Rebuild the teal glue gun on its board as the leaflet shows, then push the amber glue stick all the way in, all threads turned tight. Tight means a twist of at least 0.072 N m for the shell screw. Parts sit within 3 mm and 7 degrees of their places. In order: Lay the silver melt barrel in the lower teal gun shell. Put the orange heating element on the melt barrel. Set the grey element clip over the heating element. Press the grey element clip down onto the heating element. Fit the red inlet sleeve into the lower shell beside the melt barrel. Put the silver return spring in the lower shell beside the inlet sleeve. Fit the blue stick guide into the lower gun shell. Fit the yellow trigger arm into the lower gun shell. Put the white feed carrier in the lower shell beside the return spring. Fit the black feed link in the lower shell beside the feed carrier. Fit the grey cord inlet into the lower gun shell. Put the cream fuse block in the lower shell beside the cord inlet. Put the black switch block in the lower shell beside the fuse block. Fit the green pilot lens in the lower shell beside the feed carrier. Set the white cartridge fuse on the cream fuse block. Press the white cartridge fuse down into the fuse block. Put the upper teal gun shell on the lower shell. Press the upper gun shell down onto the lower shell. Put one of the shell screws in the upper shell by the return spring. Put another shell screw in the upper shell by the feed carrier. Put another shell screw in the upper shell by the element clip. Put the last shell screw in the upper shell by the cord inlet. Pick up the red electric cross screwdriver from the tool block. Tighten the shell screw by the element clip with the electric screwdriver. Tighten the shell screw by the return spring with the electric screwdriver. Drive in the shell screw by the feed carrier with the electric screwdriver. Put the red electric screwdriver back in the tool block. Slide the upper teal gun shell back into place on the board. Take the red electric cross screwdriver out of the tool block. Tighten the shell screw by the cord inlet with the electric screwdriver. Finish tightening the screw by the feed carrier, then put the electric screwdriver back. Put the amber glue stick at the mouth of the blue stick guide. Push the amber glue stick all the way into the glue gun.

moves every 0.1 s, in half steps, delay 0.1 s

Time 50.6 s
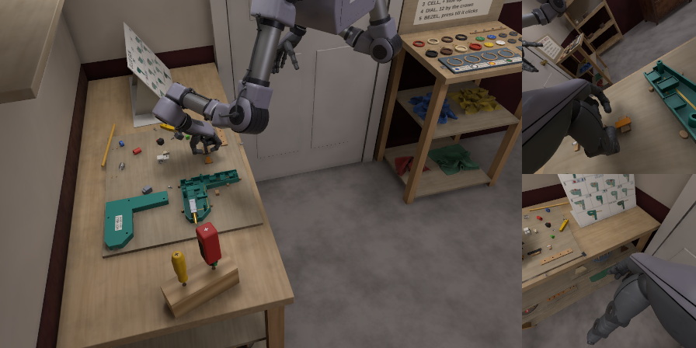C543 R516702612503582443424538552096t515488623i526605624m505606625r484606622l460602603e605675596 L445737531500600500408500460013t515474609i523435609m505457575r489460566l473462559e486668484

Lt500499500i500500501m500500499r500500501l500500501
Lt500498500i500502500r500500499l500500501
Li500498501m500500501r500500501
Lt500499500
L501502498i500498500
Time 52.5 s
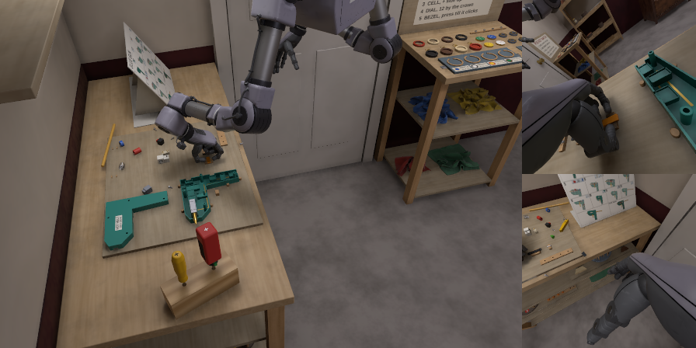C543 R516702612503582443424538552096t515488623i526605624m505606625r484606622l460602603e605675596 L446745529500600500408500460010t516471608i522436609m505456574r489460566l473462560e488670487

hold
hold
Lt500497500i500503500
Lt500495500i500504500
Li500504500
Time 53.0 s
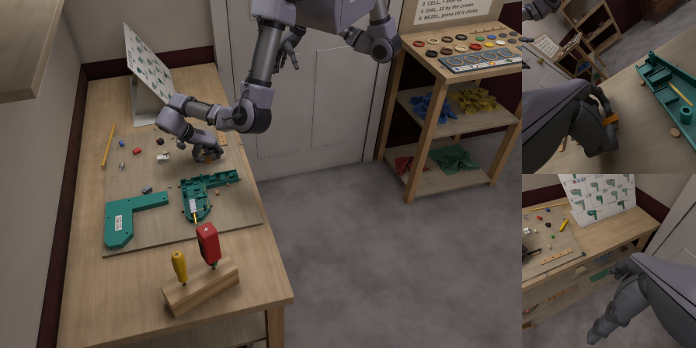C543 R516702612503582443424538552096t515488623i526605624m505606625r484606622l460602603e605675596 L446745529500600500408500460008t516470608i522437609m505456574r489460566l473462560e488670487

L500502500i500504501
Li500504501
Lt500498500i500504500
Lt500497500i500505500
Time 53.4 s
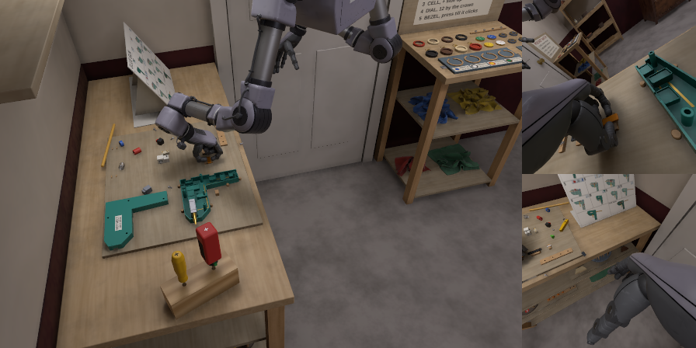C543 R516702612503582443424538552096t515488623i526605624m505606625r484606622l460602603e605675596 L446745529500600500408500460003t516466608i522441609m505456574r489460566l473462560e488670487

hold
Lt500501500i500501500
L500502500t500498499i500502498m500500498r500500498l500500498
Li500503498m500500497r500500497
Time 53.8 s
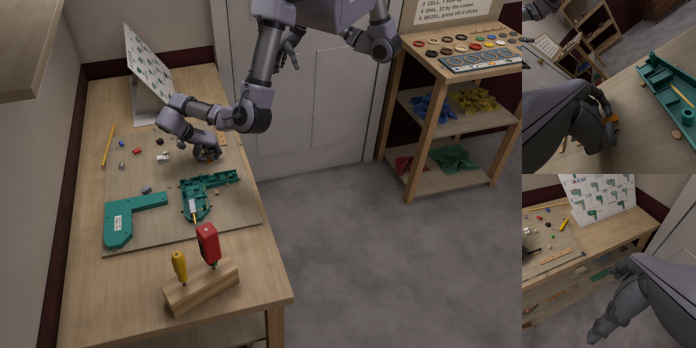C543 R516702612503582443424538552096t515488623i526605624m505606625r484606622l460602603e605675596 L446745529500600500408500460001t516466608i522443609m505456574r489460566l473462560e488670487

Lt501496499m500500497r500500497l500500497
Lm500500497r500500497
Lm500500497r500500497l500500498
Lm500500497r500500497l500500498
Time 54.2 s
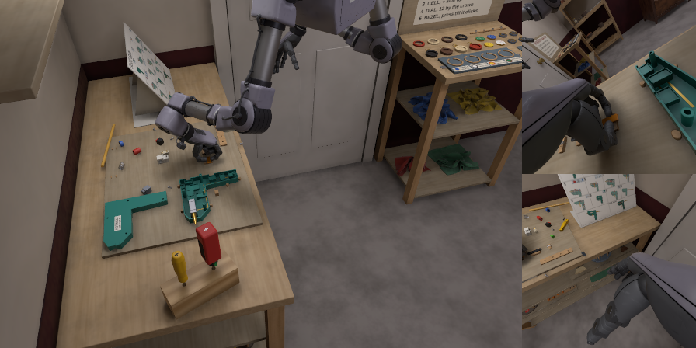C543 R516702612503582443424538552096t515488623i526605624m505606625r484606622l460602603e605675596 L446745529500600500408500460000t516465608i522443609m505456570r489460562l473462556e488670487

L500498500i500504499m500500497r500499497l500500498
L500494500
L500488500m500500497l500499498
L500484500t500496498r500499499
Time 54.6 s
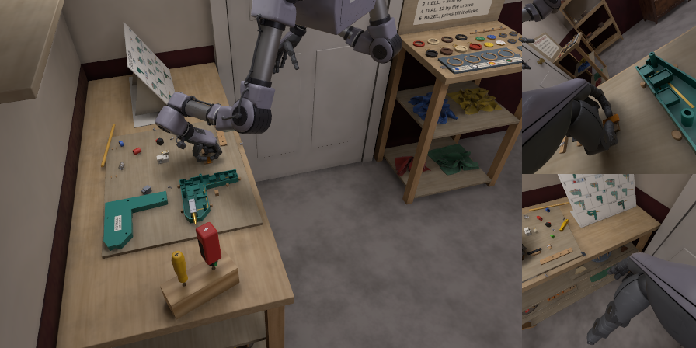C543 R516702612503582443424538552096t515488623i526605624m505606625r484606622l460602603e605675596 L446744529500600500408500460000t516465608i522444610m505456567r488459558l473462554e488670487

L500482500
L500480500
L500484500i500504498m500499499l500499499
hold
